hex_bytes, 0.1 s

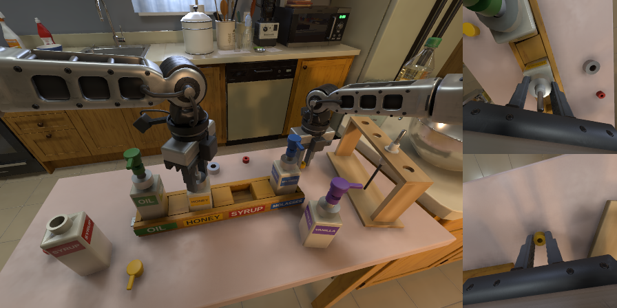R 222 406 443, 0 100 0, 98 0 22, 20. L -73 310 284, 0 100 0, 36 0 93, 37. Base. Camera 424, 0 64 77, 100 0 0

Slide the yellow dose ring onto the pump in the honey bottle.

800800800800800800D8E800800800801801A58C15800800800
